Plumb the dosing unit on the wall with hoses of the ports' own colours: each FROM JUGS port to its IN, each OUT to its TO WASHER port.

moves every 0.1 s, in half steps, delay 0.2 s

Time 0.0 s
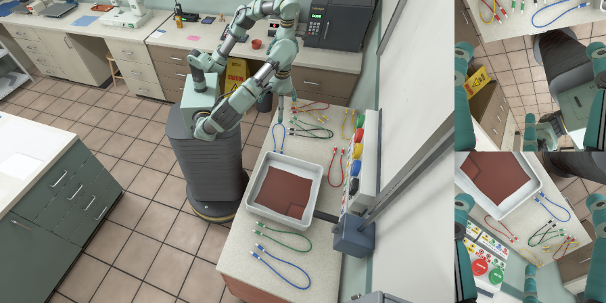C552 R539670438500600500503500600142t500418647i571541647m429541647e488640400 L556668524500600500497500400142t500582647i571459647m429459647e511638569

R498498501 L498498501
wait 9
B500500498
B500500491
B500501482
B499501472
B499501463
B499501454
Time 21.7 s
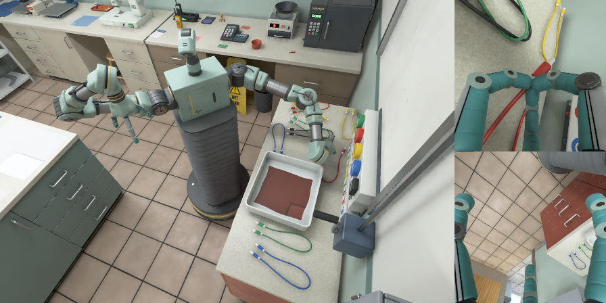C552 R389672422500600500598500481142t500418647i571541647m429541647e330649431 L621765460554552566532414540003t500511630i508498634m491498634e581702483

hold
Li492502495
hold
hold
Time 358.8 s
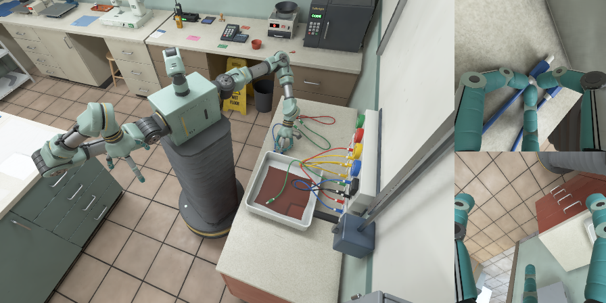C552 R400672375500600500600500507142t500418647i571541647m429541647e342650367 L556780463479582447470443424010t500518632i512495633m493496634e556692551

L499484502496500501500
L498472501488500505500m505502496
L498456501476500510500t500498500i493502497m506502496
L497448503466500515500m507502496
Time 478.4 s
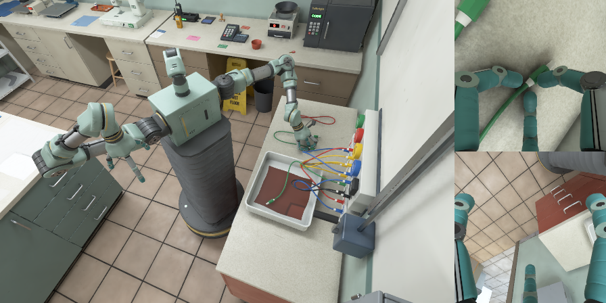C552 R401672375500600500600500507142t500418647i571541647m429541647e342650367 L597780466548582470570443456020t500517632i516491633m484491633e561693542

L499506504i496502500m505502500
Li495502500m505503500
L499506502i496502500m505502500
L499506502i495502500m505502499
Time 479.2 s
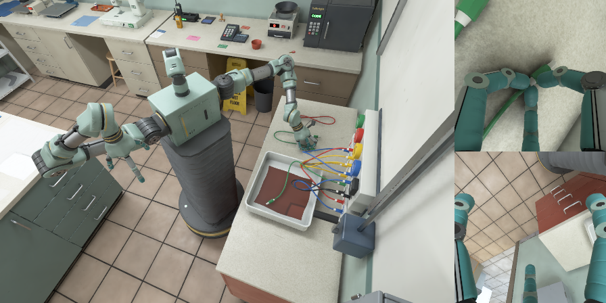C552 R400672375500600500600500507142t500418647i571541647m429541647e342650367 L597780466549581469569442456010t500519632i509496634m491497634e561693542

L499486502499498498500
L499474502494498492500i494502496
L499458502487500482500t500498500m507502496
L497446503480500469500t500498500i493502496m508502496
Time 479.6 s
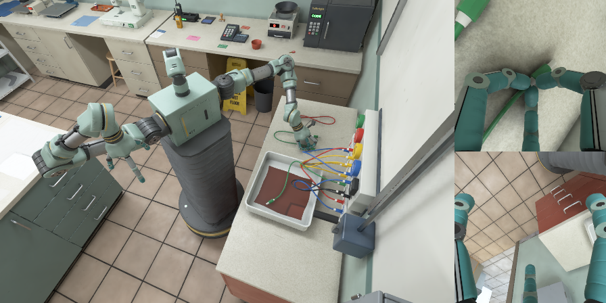C552 R401672375500600500600500507142t500418647i571541647m429541647e342650367 L597780466549581469569442456007t500516631i509497633m491497633e561693542

L497440503473500457500t500498500i492502495m509502495
L495440503470500452500t500498499i491503494m510503494
L496448499473500459500t500497499i490503494
L496462499478502469500t500498500
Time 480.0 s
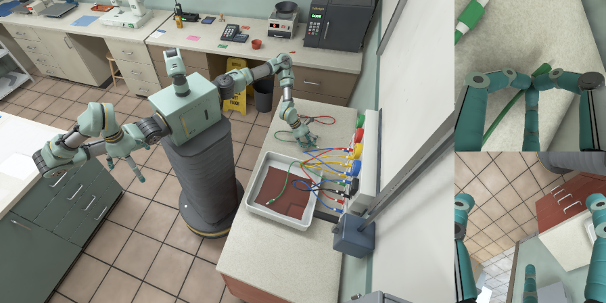C552 R401672375500600500600500507142t500418647i571541647m429541647e342650367 L598773466560571463560430462005t500513630i509498633m492498633e558693547

L499476498t500500501i492501496m507501496
Lm508501496
hold
hold
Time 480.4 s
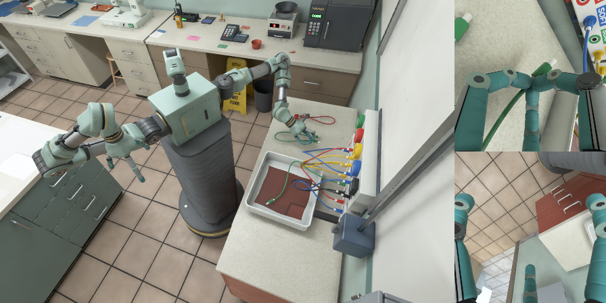C552 R401672375500600500600500507142t500418647i571541647m429541647e342650367 L598766466572553455544415472003t500511630i509498633m492499633e557693549

hold
L490494505501498504500
L480492511501496511500m508502495
L461484518505494524500
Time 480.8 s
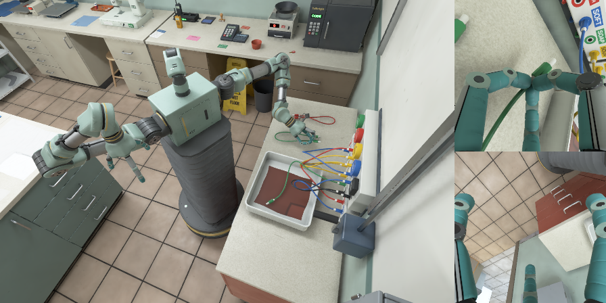C552 R401672375500600500600500507142t500418647i571541647m429541647e342650367 L598765466572551454543414472004t500512630i509498633m492499634e557693550

L445478525510492538500
L433474528514488552500
L429472529518486559500
L427472529521486563500
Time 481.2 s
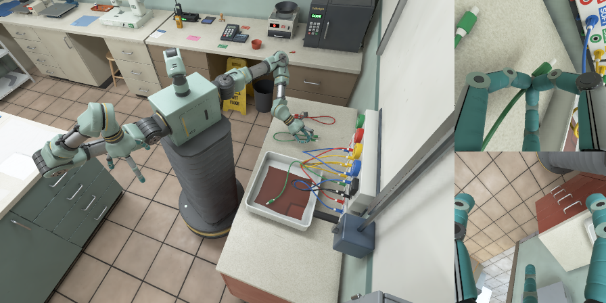C552 R401672375500600500600500507142t500418647i571541647m429541647e342650367 L593764468568560457553420472004t500512630i509498633m492499634e554692553

L421472529526482566500
L413474533533476566500t500499500i491502495m509502495
L409472534537472567500i490502494m510503494
L403466534544466565500t500498499i489503493m511503493
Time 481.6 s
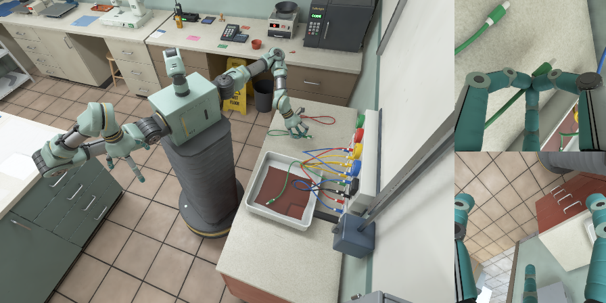C552 R400672375500600500600500507142t500418647i571541647m429541647e342650367 L582761473548583470578445471004t500512630i509498633m492499634e551690558

L401456531550458563500t500498499i488503493
L411442520552458551500t500497499i487504492m512504492
L432432505544464534500i487504491m513504491
L465420484530478513500t500497499i486504491m514505490
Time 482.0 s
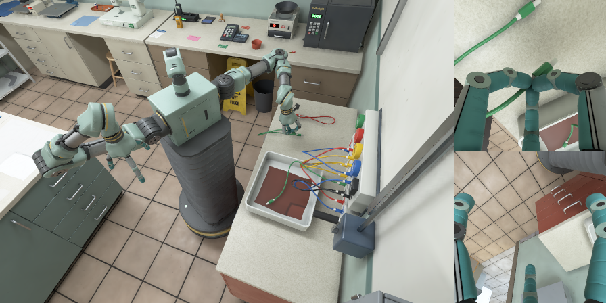C552 R401672375500600500600500507142t500418647i571541647m429541647e342650367 L566757479518598495596482478003t500511630i509498634m492499634e556689552

L496412463514492496500t500496498i485505489m515505489
L528410446496506478500
L558416430483518464500
L581430422475526451500t500496498
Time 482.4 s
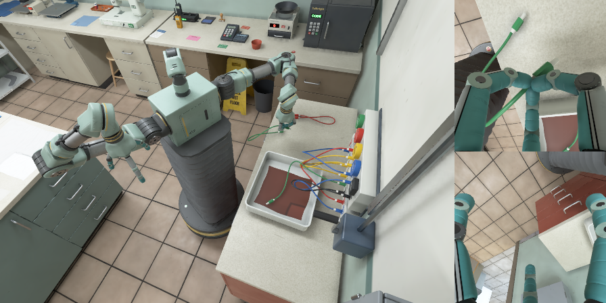C552 R401672375500600500600500507142t500418647i571541647m429541647e342650367 L558745478504599516600497491002t500510630i509499634m492499634e563687539

L598448416471528442500e511494476
L608470417470528437500t500498500i488503492m512503492e508504481
L618490418470526437500t500497499i487504491m513504491
L626508418475522445500i486504490m515505490
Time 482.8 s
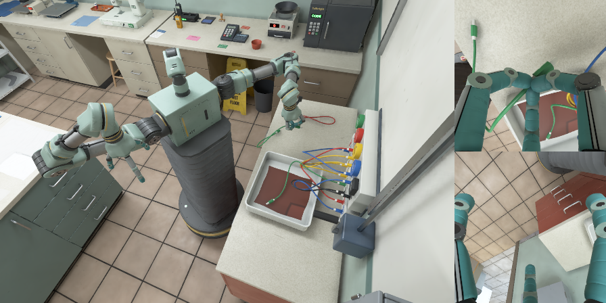C552 R400672375500600500600500507142t500418647i571541647m429541647e342650367 L570733466528596503595473482002t500510630i509499634m492499634e566684533

L632524420478518454500t500496498i485505489m516505489
L631540422486514469500
L624556424491512483500
L611566428496510493500m516506488
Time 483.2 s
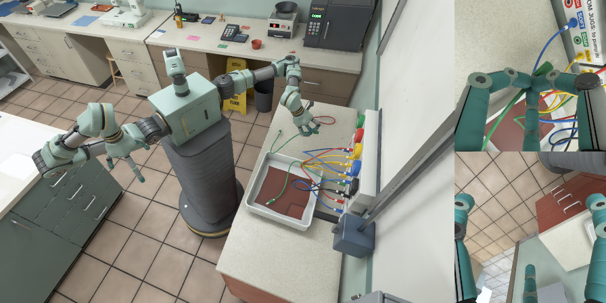C552 R400672375500600500600500507142t500418647i571541647m429541647e342650367 L588733454553584487581446477002t500510630i509499634m492499634e567687530

L594572436498508499500t500495497
L572572446501506502500
L552570459501504504500
L534560470
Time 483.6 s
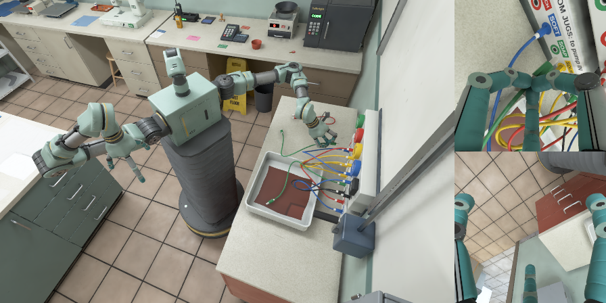C552 R401672375500600500600500507142t500418647i571541647m429541647e342650367 L607741441559578480574437475002t500510630i509499634m492499635e569692522

L520548481499502502500t500496498i485505490m515505489
L510530488t500498499i487503492m513504491
L505516497
hold
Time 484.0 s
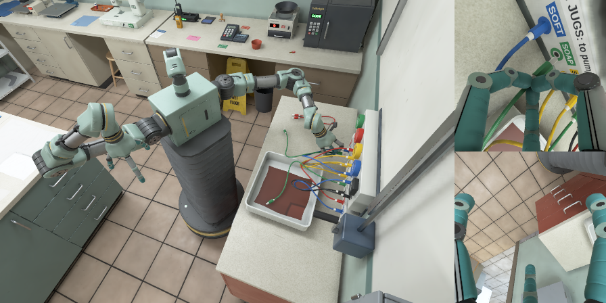C552 R401672375500600500600500507142t500418647i571541647m429541647e342650367 L616753434557579479575439473002t500510630i509499634m492499635e571696515

L499500502t500499500i490502494m511502494
hold
hold
hold
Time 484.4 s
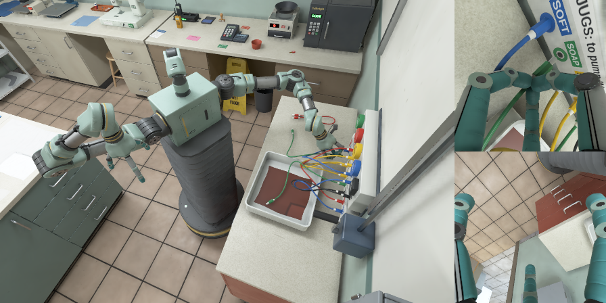C552 R401672375500600500600500507142t500418647i571541647m429541647e342650367 L617755433557579479575439473002t500510630i509499635m492499635e571697514

hold
L501498498
L506500495
L509500492
L511502491e504496480
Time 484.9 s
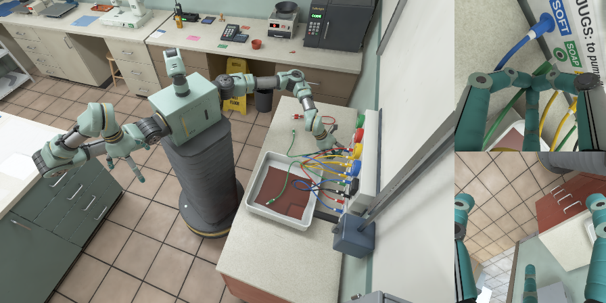C552 R401672375500600500600500507142t500418647i571541647m429541647e342650367 L617755433557579479575439473002t500510631i509499635m492499635e571697514

L513500491
L514498494
L514498496
L514496496
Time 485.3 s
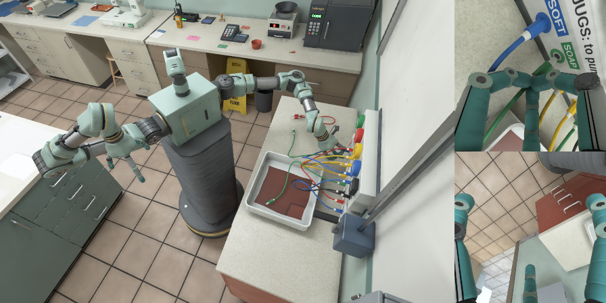C552 R401672375500600500600500507142t500418647i571541647m429541647e342650367 L619756431557579479575439473002t500510631i509499635m492499635e571697512

L511498497
L511496497t500498499i488503492m512503492
Lt500497498i487504491m513504491
Li486505490m514505490
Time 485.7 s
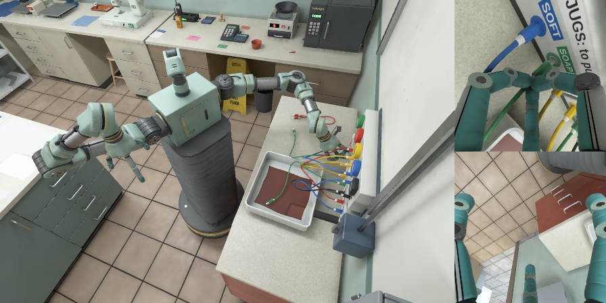C552 R400672375500600500600500507142t500418647i571541647m429541647e342650367 L621756431557579479575439473002t500510631i509498635m492499635e571697511

Lt500496497i485506489m515506488
Lt500495497i484506488m516506488
Lm517507487
hold
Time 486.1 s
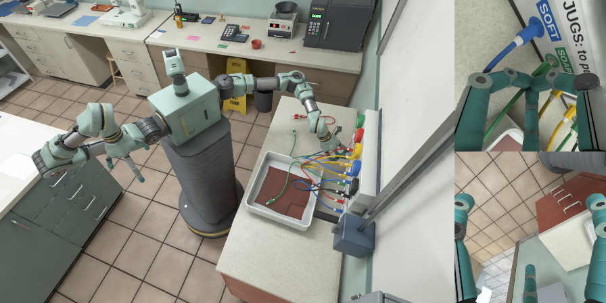C552 R400672375500600500600500507142t500418647i571541647m429541647e342650367 L621756430557579479574439472002t500509631i509498635m492499635e571697511

hold
hold
hold
L509498498497500495500
